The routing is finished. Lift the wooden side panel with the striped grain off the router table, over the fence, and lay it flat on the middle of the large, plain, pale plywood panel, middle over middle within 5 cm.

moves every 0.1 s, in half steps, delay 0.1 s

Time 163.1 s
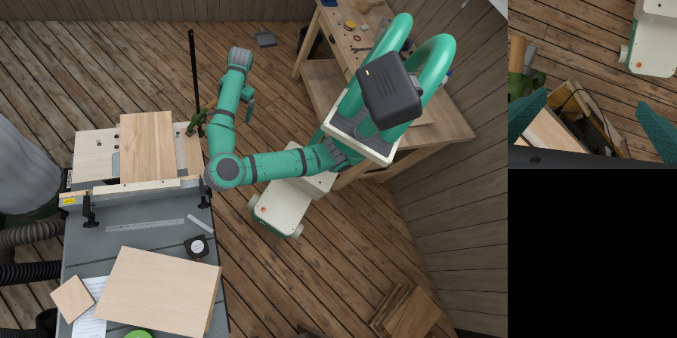C564 R505713418500600500584500446128e497661323

hold
R517490501500502493500e503482498
R542474503502506480500e507464496
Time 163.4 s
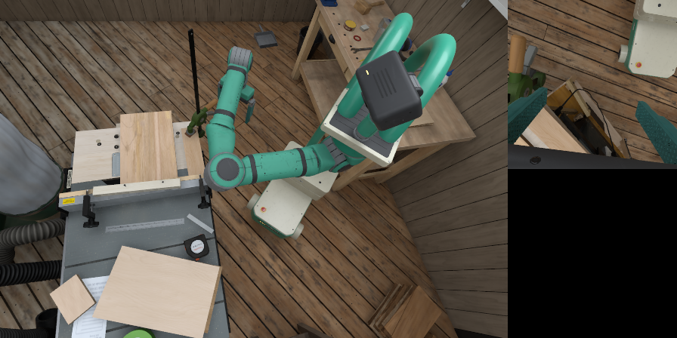C564 R505713418501600500584499446128e497661323

R564460506505512469500e504480502
R581450507504514460500
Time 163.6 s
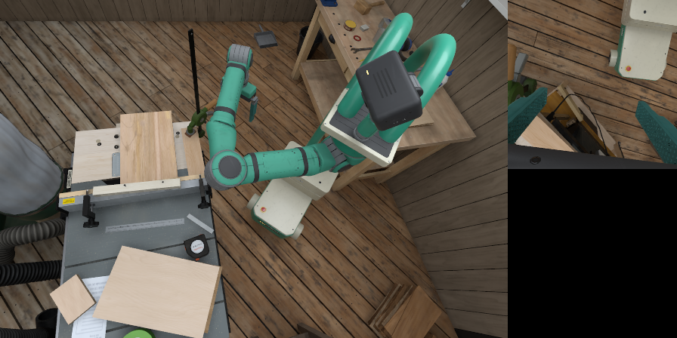C564 R513708418513599501581490442128e498656323

R591442508504516453500
R596436508505520450500
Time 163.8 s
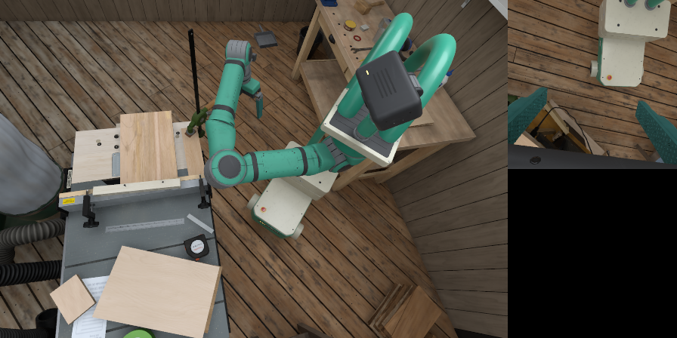C564 R521703419525597501577481439128e498657324

R592432505504522449500
R588428503501522448500
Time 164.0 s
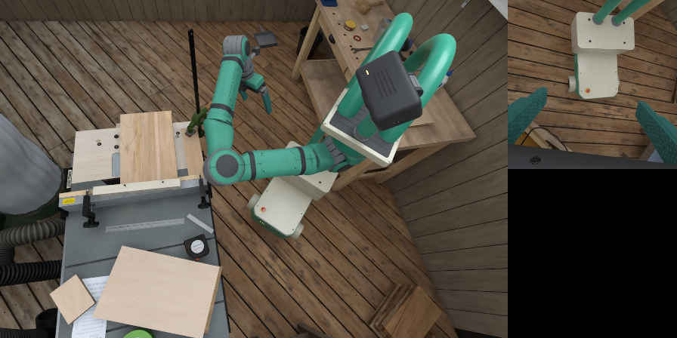C564 R531696420543590501567469432128e496660326

R582426500501522448500
R575426497501524448500
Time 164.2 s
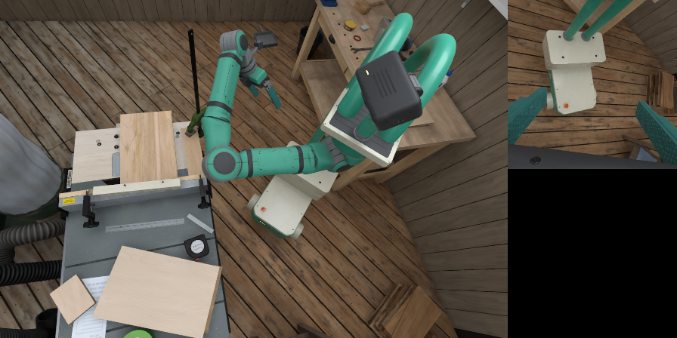C564 R540688420559581497554458427128e495663330

R565426491500526449500
R555426490498526450500
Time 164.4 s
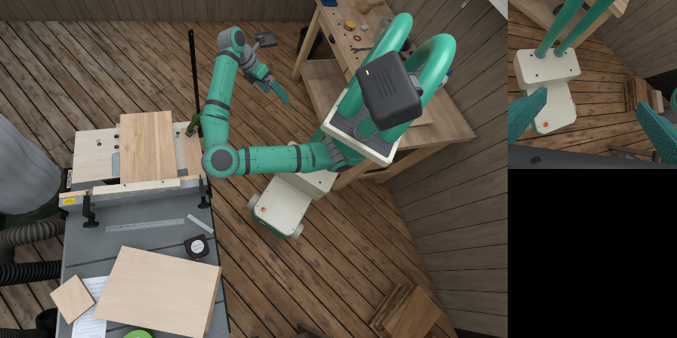C564 R548680420573568491538449423128e493667335

R547428488499528452500
R536428486499530452500
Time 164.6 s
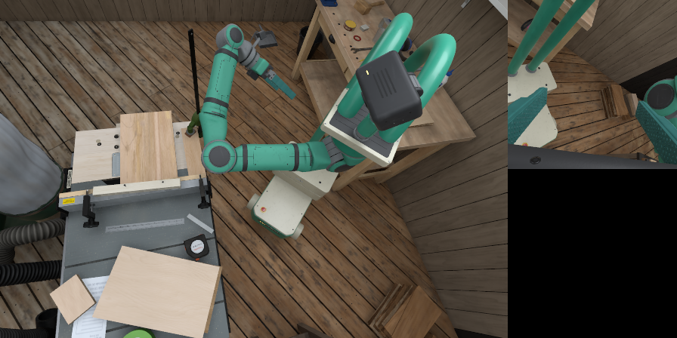C564 R554671419582554483521444420128e492671341

R527428486499532452500
R518430487500532453500
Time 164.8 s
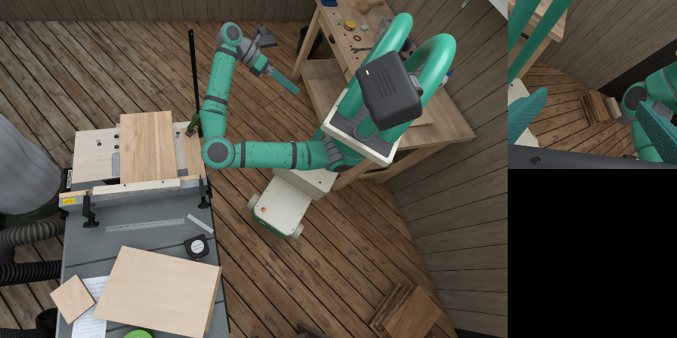C564 R557663417588539473501442419128e491676347

R508432490500532453500
R499434491502532452500e504556572
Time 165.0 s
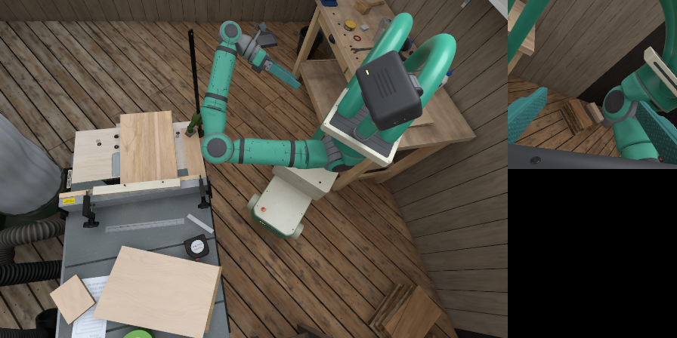C564 R559656416590524463482444419128e491680354

R491436493503532454500
R485440495503532454500
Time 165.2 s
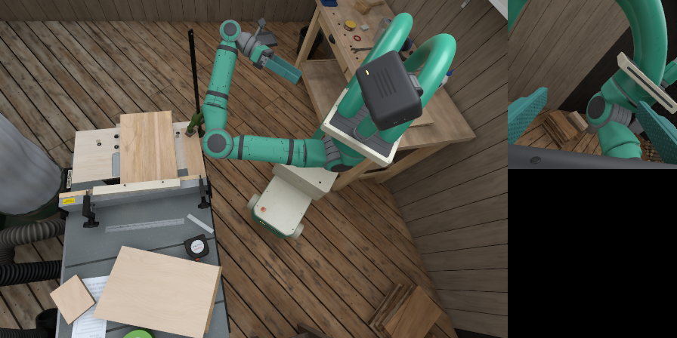C564 R559649415587509452463449422128e491686361

R477444497504534456500
R468448498505534455500
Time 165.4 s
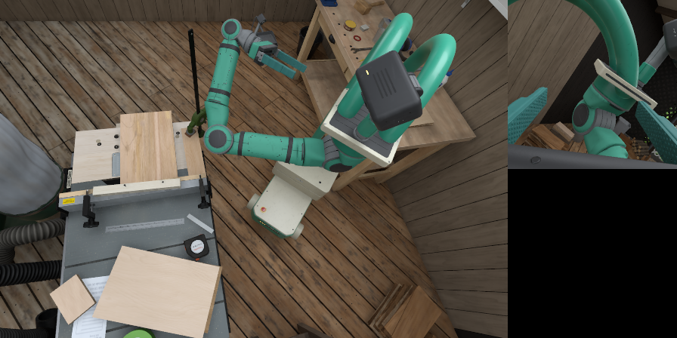C564 R556642414581496442446458427128e492691369

R462452502505534455500e526550578
R456458508506534456500e537566592
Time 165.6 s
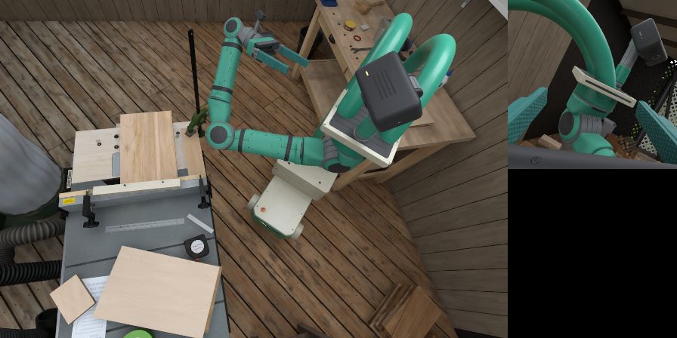C564 R552636414572484432431471434128e494695376

R447468509506534456500e552576602
R436476506508534455500e559576595
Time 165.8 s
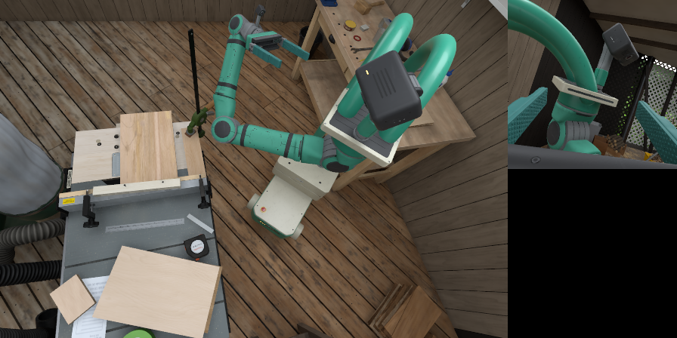C564 R548632415559476423419485443128e498701388

R426484505511534456500e565566592
R422492510512534458500e568556590
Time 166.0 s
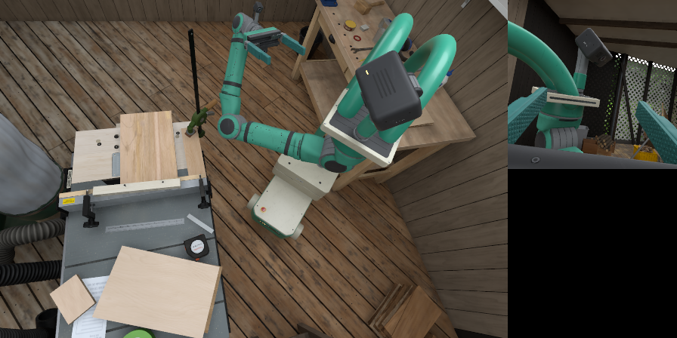C564 R540629416545471415412501453128e504709398

R419502516515534458500e572546589
R414512519516534457500e576534587
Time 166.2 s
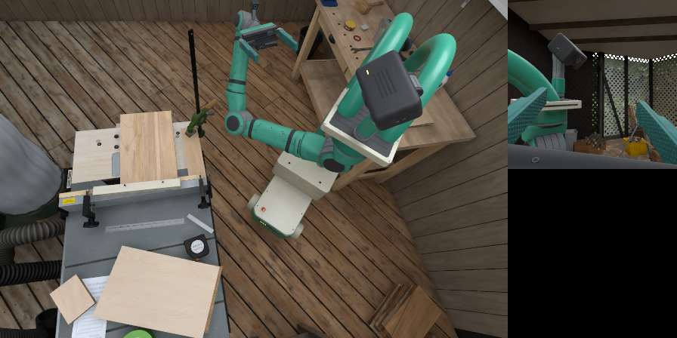C564 R531629417530470409408517464128e511715408

R413522526516534457500e580528587
R410532529519532458500e585520584
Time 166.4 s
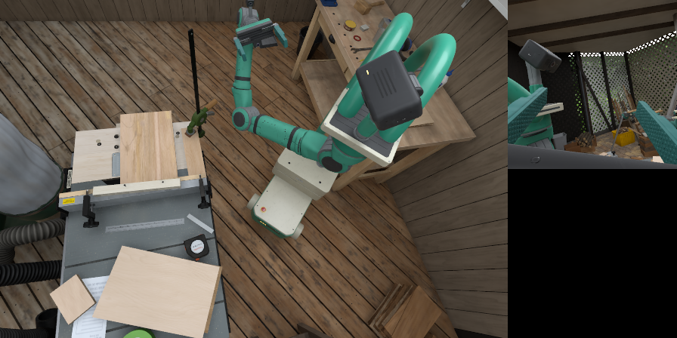C564 R522631419514473405409534477128e519718417

R407544535521530457500e584508582
R407556540522526454500e588496580
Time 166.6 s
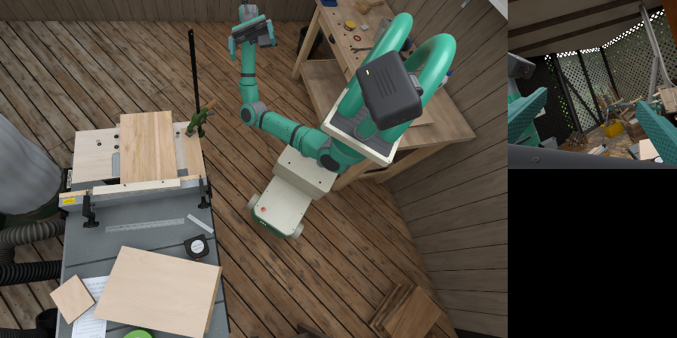C564 R511634422500479402413549490128e528720426

R409568547522524454500e592486580
R412578551522522454500e593472577
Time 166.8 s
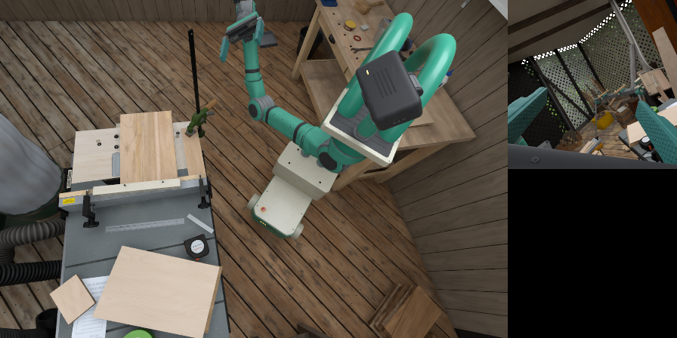C564 R501641427489488401423564501128e537720435

R415588553522518454500e583460569
R423598554520514455500e570450558
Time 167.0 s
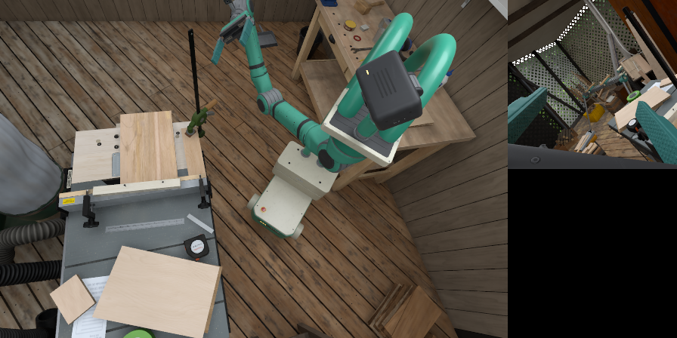C564 R492650433481499402435575512128e547717443

R430604551516512457500e553448545
R435608546513510460500e535448535
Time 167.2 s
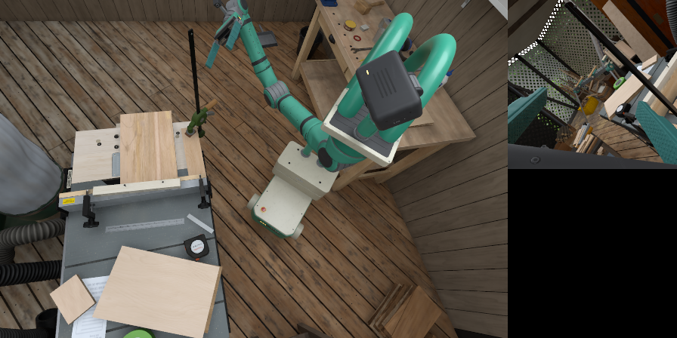C564 R483661438478509403449584519128e554711450

R437612543512510462500e516450523
R438614537512510462500e497456511
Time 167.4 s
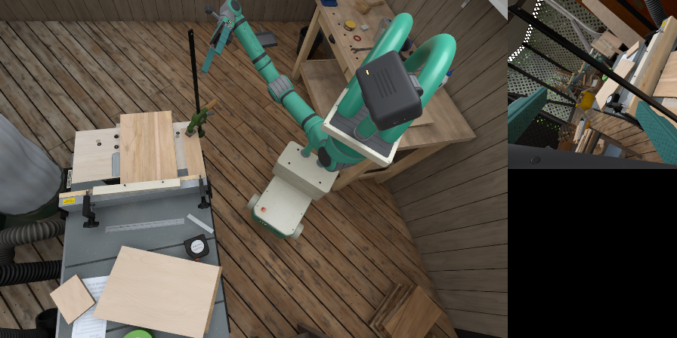C564 R476673443477516404463590524128e557705453

R439614530512512465500e490458506
R435614523514516468500e485464502
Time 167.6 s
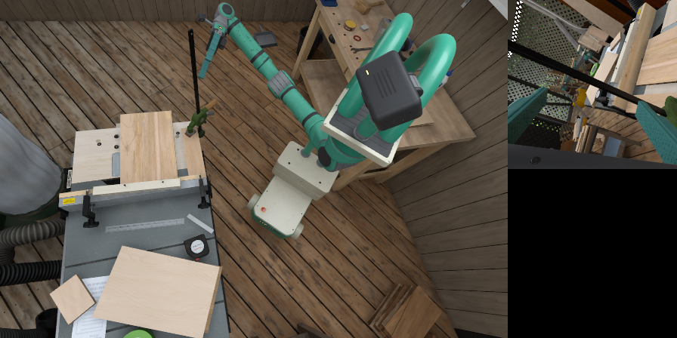C564 R469686447477523405477593528128e556700454

R430614519513520471500e477484493
R425612510515524475500
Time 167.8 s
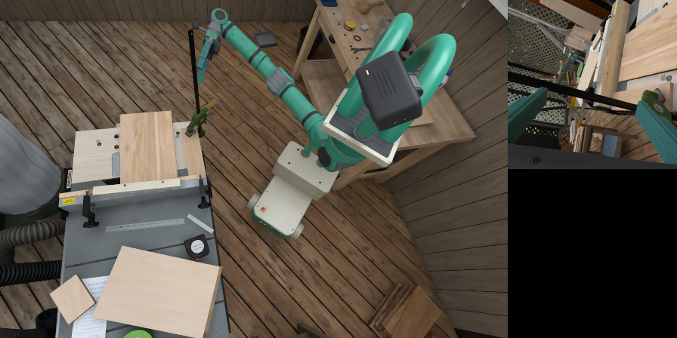C564 R462698449474530408490594533128e554696454

R418608500514524477500
R417606494514526480500
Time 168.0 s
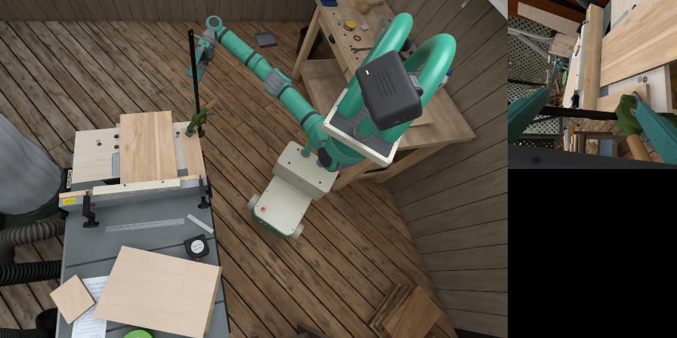C564 R454711450470537412501593538128e551696452

R415604486515528482500
R416602485516528484500
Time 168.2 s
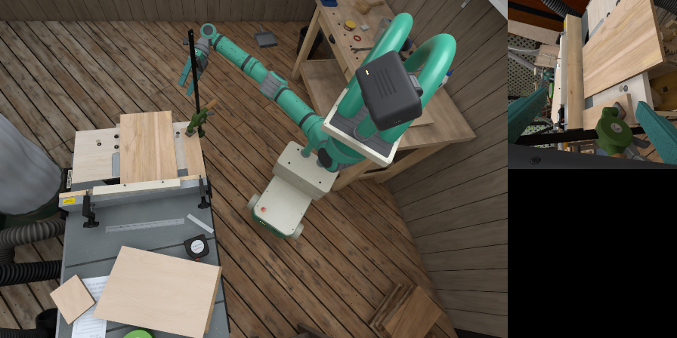C564 R445722449465543417512590541128e547698450

R422594484513526487500
R433580486513524490500
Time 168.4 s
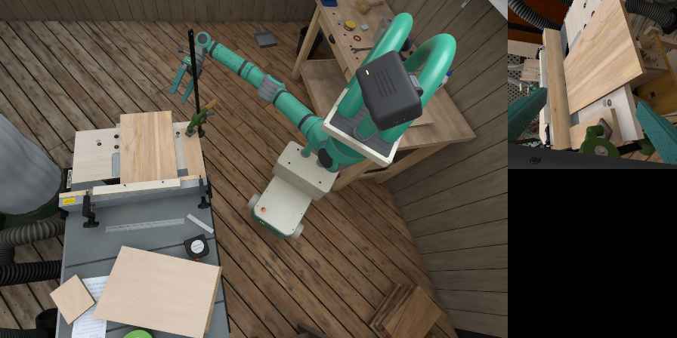C564 R434736447459551424524586545128e544703447

R445566486510520494500
R456550489509516495500
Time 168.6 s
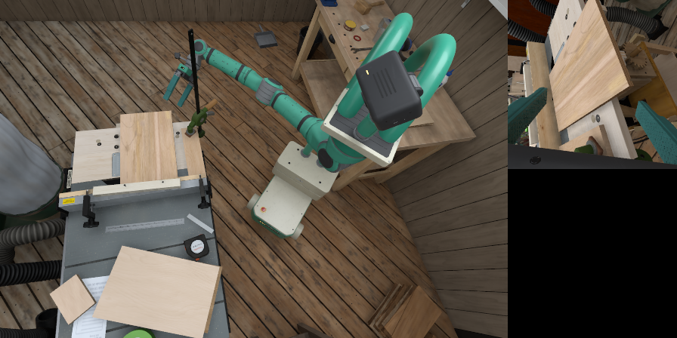C564 R429742446456554428529584546128e543704446

R473532493505512497500
hold
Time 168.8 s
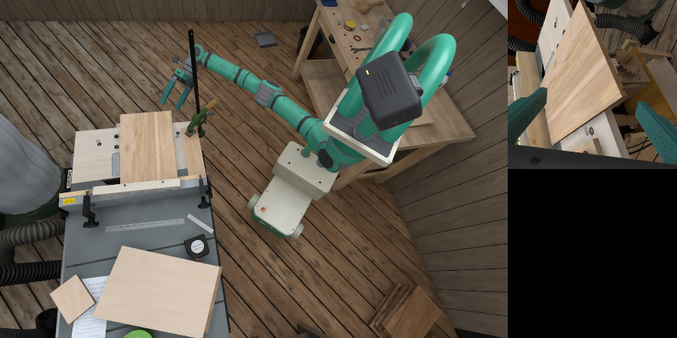C564 R425747445453557432533582547128e542706445

R497500499
hold
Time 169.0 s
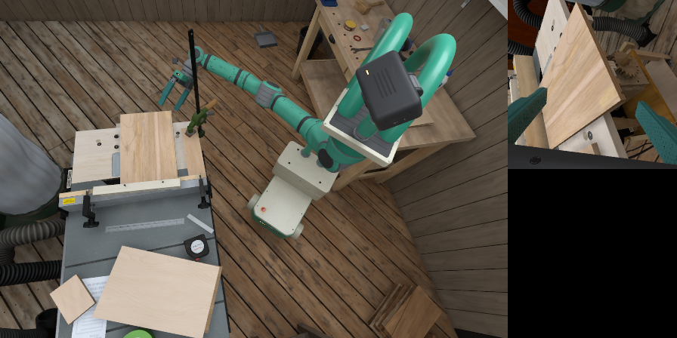C564 R425748445452557433533582546128e543707445

hold
hold
R487514482497500502500
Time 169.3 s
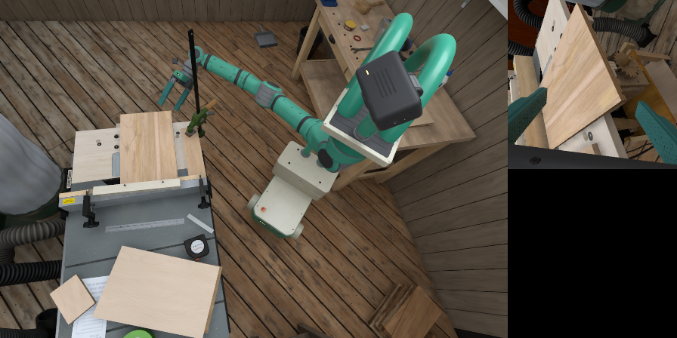C564 R425748445452557433533582546128e543707445

R472528465493500504500
R464536452493500504500
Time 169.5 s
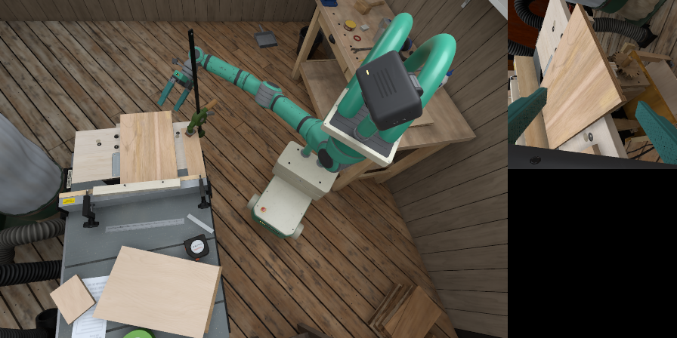C564 R424749444452556433533583546128e542708444

R464534452496500505500
R466528455496500505500
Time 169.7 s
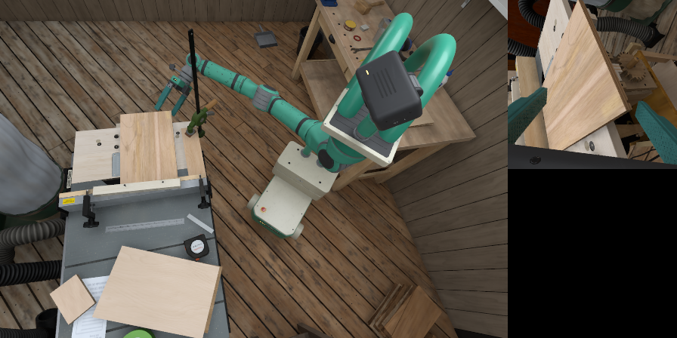C564 R420753438451553431531585543128e539711441

R473518463495500503500
R481498472495500503500
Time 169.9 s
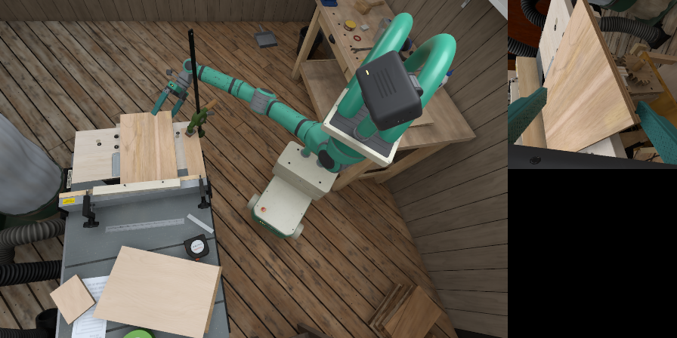C564 R416756433450551430530586542128e537713438

R488476484496500505500
R493456492492500507500
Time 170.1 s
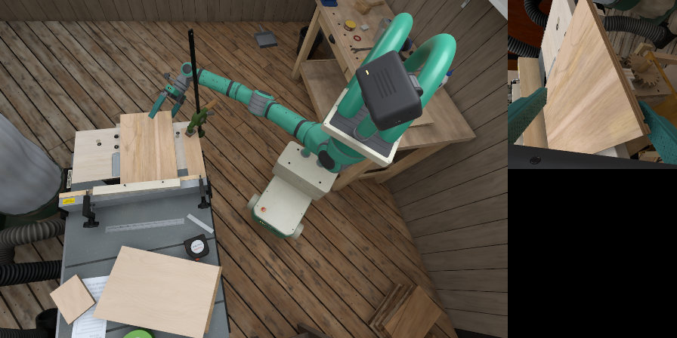C564 R414756430450549429529587540128e535714437

R496438493489500509500
R497426495486500511500
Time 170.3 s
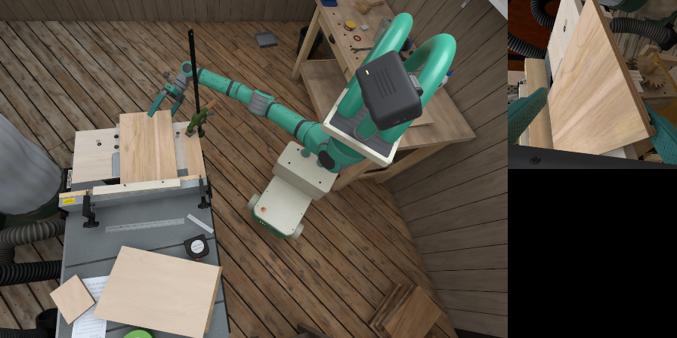C564 R413752430449546428527589538128e536713437

R497420499483500510500
R497426499486500508500
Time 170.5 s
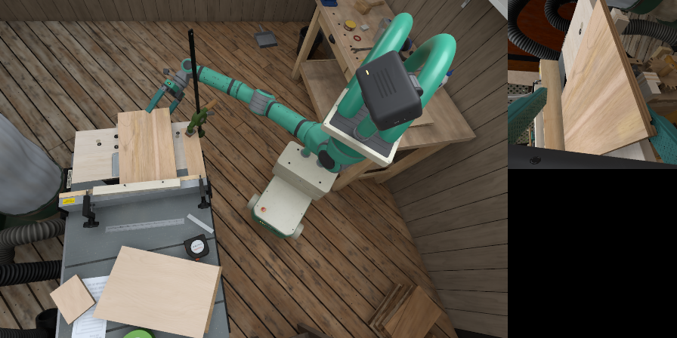C564 R412744429447540425523592533128e537713438

R498442497491500508500
R499468498494500506500
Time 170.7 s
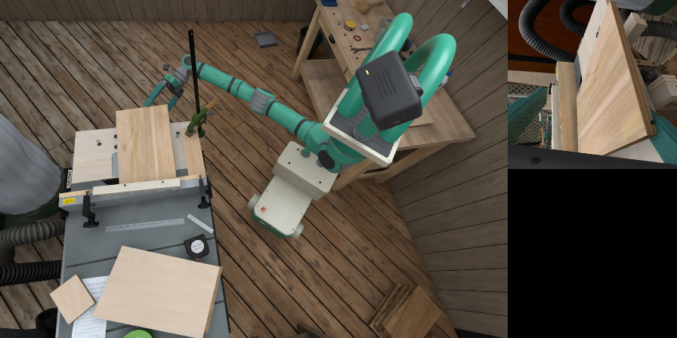C564 R412736429446534423520594528128e537712439

hold
hold
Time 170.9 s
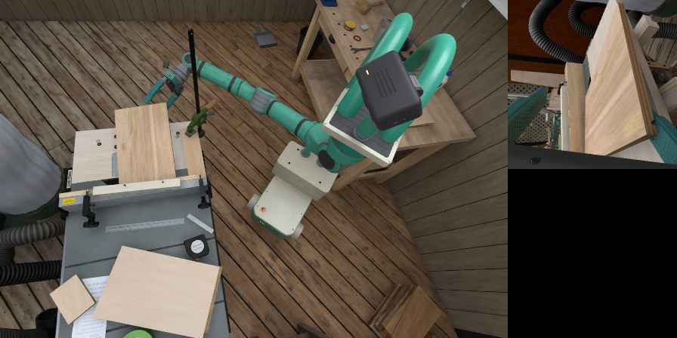C564 R412732428445531422518595525128e537712439

R500498500
R500498500502500499460
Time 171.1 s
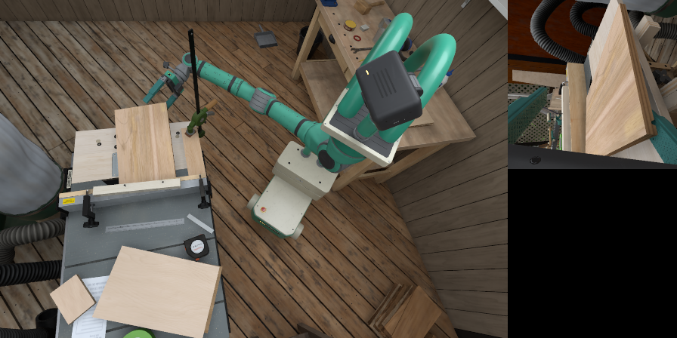C564 R412732429445530422517595525128e537712439

R500498500502500499460
R500498500500500500460
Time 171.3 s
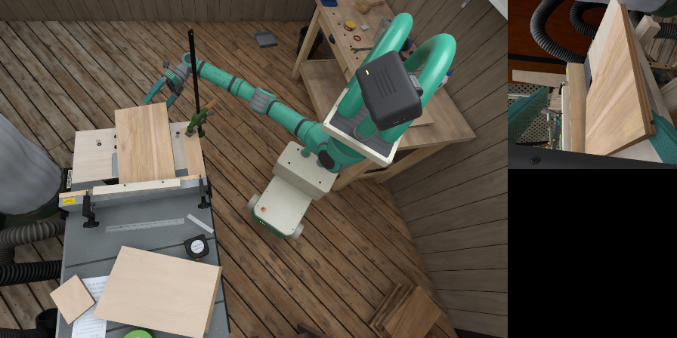C564 R412732429445531422517595525111e537712439

R500500500500500500460
R500500500502500499460
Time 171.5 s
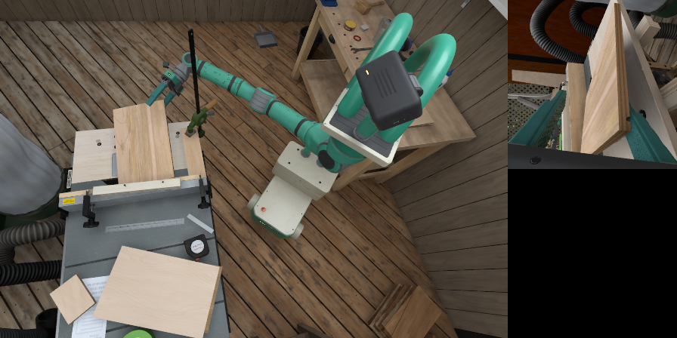C564 R412732429445530422517595525072e537712439

R500498500502500499460
R500498500500500500468
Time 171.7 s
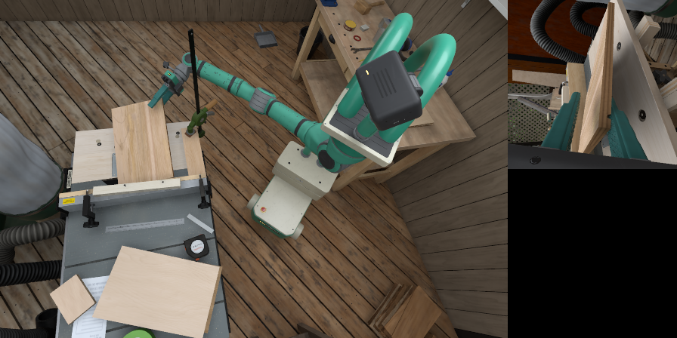C564 R412732429445531422517595525032e537712439

hold
R502496499
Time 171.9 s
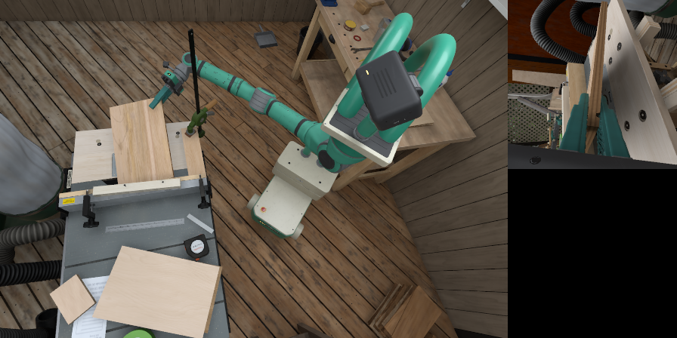C564 R412732429445530422517595525012e537712439

R500482500502500499500
R500464500502502496500
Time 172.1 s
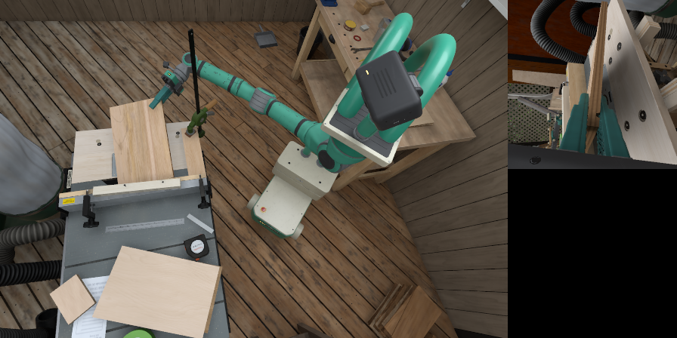C564 R412732429445531422518595525012e537711439

R502442503503502498500
R507428508
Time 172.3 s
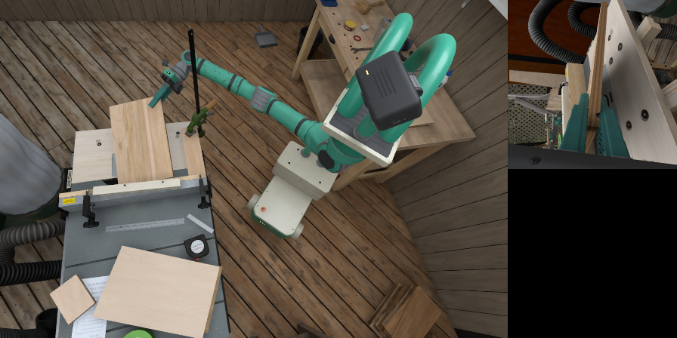C564 R412727429445535424520594529012e539708442

R510414508494502501500
R508410509489504502500
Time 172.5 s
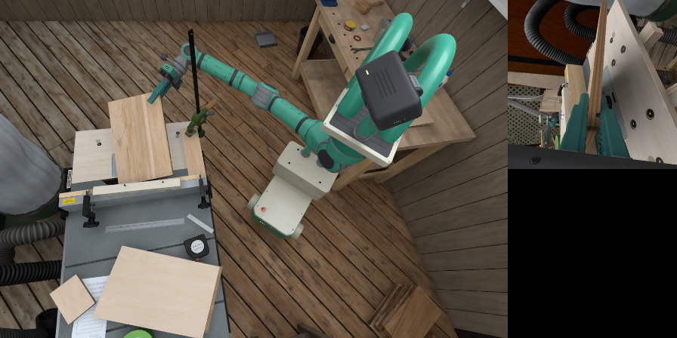C564 R412722430445537425520593531012e539706443

R509412511490504503500
R510420513492502502500
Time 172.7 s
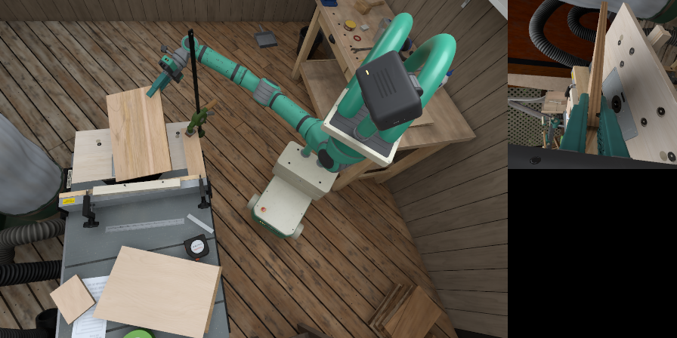C564 R413712431444537426521593530012e541703445

R509430511494504501500
R507442508
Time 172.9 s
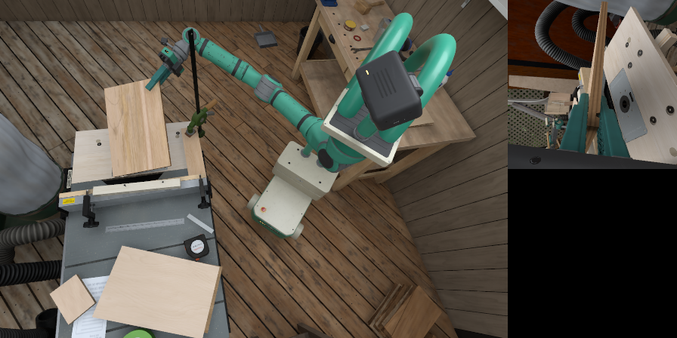C564 R414704432443537426522593530012e541698446

R505466504
hold
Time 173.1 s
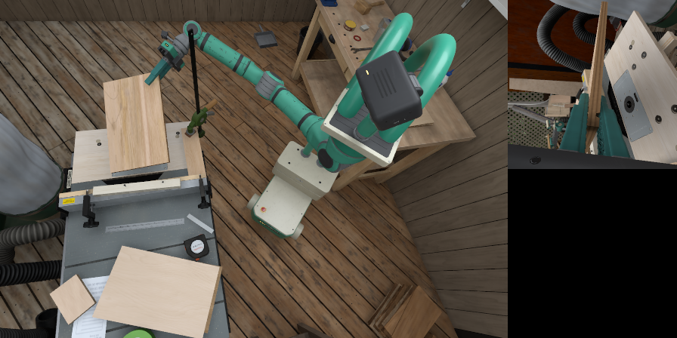C564 R415698433442537428523593530012e542696448

R499496498
R501494497490502503500
